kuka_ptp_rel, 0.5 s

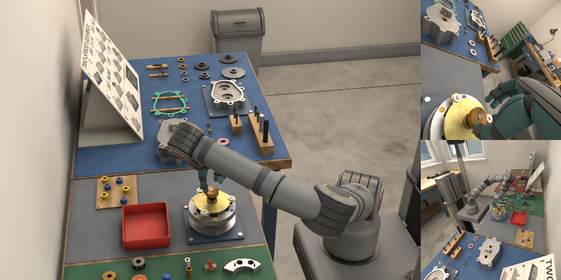R joints 120 -63 75 91 24 104 86, 395 -64 124, 0 0 -100, -68 -73 0, 37, tips 13 16 104, 20 66 105, 5 65 105. Torso joints 442. Base. Camera 547 993 979, -12 -82 -56, -99 15 -1

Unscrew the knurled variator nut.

PTP_REL {A1 -0.23, A2 -0.48, A3 0.67, A4 1.01, A5 0.53, A6 -0.95, A7 0.38}
GRIP(40.5)
SET_thumb({thumb_x -0.4, thumb_y -0.3, thumb_z 0.7})
SET_index({index_x 0.0, index_y -1.8, index_z 0.0})
SET_middle({middle_x 0.0, middle_y -0.3, middle_z -0.4})
